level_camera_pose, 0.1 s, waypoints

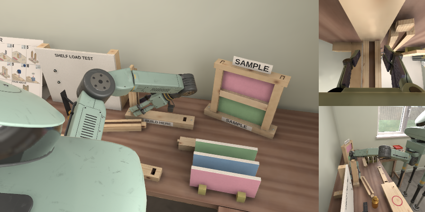R -104 641 833, -82 54 19, -23 0 -97, 62. Base. Camera 708, -1 61 79, 100 2 0
R474660458418554519477500403062 B500500500

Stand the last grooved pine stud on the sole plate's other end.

R474660458419555519477500403066
